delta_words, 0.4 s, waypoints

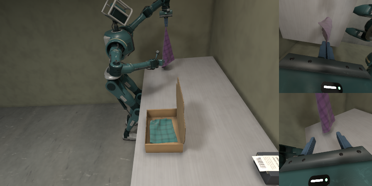R 104 615 1373, 33 31 89, 94 -1 -35, 70. L 199 385 1618, 1 100 1, -99 0 13, 2. Base. Camera 828, -6 56 83, 99 11 0

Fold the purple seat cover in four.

R right 13 down 10 away 24 ccw 2 L right 1 up 7 away 1 cw 26 close 2 B500500500
